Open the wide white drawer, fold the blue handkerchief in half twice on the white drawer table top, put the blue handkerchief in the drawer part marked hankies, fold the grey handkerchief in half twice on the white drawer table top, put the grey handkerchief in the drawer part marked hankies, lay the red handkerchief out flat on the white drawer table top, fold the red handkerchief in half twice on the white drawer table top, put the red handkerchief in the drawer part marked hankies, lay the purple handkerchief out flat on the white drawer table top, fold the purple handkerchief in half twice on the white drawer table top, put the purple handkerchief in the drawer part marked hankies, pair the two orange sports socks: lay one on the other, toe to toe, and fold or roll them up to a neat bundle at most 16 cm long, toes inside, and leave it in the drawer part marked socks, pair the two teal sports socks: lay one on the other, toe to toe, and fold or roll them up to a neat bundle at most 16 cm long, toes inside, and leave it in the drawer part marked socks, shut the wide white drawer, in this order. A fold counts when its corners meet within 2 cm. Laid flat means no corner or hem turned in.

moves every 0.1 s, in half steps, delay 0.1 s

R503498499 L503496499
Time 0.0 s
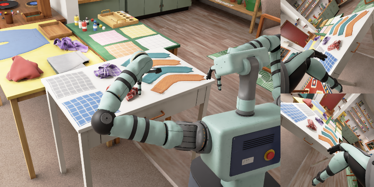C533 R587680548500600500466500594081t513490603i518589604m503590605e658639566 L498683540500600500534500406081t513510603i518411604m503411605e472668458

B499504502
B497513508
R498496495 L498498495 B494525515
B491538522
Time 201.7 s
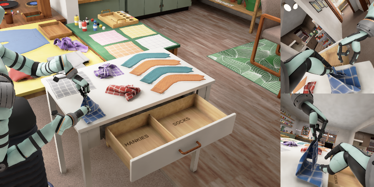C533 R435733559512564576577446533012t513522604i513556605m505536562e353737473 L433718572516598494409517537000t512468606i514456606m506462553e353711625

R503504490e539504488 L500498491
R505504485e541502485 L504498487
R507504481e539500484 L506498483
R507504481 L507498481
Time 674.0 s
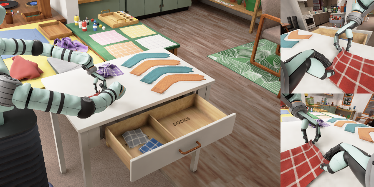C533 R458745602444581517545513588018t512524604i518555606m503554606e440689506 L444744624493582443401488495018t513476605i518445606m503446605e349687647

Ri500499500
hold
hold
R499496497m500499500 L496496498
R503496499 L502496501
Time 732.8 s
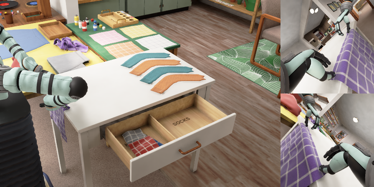C533 R402747596510591539521459589024t512521605i518558606m503557605e433671515 L373747642540591491411540520023t513479604i517443605m503443605e281677684

Rt502491501
hold
hold
hold
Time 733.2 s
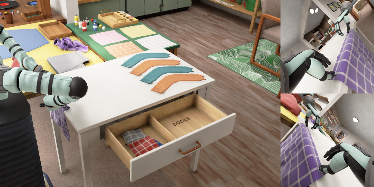C533 R402747596510591539521459589023t512521605i518558606m503557605e433671515 L373747642539591491411540520023t513478604i517443605m503443605e281677684

hold
hold
Rt502492501
hold
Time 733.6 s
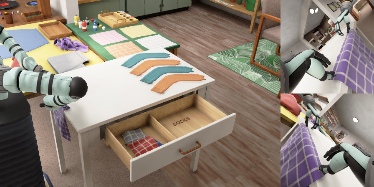C533 R402747596510591539521459589023t512521605i518558606m503557605e433671515 L373747642539591491411540520023t513478604i517443605m503443605e281677684

Rt503492501
hold
hold
hold
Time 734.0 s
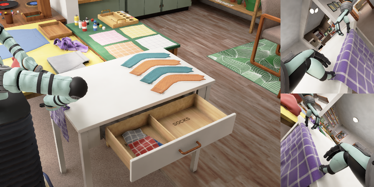C533 R402747595510591539521459589023t512522605i518558606m503557605e433671515 L373747642539591491411540520023t513479604i517443605m503443605e281677684

hold
hold
hold
hold
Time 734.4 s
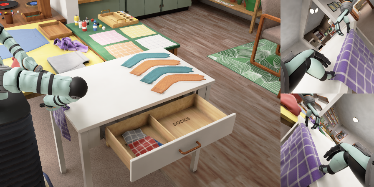C533 R402747595510591539521459589023t512522605i518558606m503557605e433671515 L373747642539591491411540520023t513479604i517443605m503443605e281677684

hold
Rt503492500 Lt503504501
hold
hold
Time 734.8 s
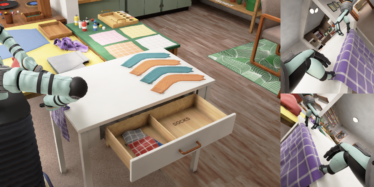C533 R402747595510591539521459589023t513521604i518558606m503557605e433671515 L373747642539591491411540520023t513478604i517443605m503443605e281677684

Lt502504501
hold
Rt501494502
hold
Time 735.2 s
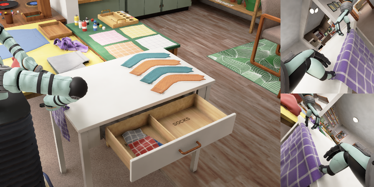C533 R402747595510591539521459589024t514521604i518558606m503557605e433671515 L373747642539591491411540520022t513478605i517443605m503443605e281677684

hold
R497506496t501494501
Rt501494501 Lt501505500
hold
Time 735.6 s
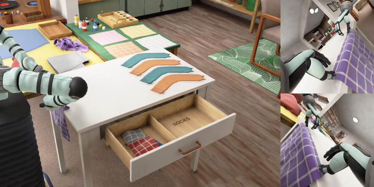C533 R402747595510591539521460589023t514521604i518558606m503557605e433671515 L373747642539591491411540520023t513478604i517443605m503443605e281677684

Rt500494501 L498504499
R504506502 L505504503498498499500t501505501
R513506506501502498500t500495501 L512504508499496497500
R521506511 L519504512501496498500t499504501
R529506514503504499500t498495501 L525506517501494498500t498503501
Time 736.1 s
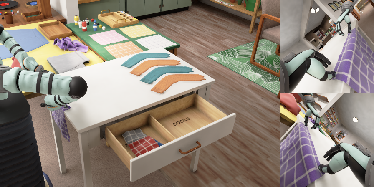C533 R404747597510591539521459589024t515521605i518558606m503557605e433670516 L375747644540591491411541518024t515480605i517443605m503443605e281678684

R532506516 L530506520499494497500
R532506516503504499500t497496501 L530506520499494497500t497503500
R532506516503506499500t496495501 L530504520500494496500
R532506516503506499500t496495500 L530504520500494496500t496503500
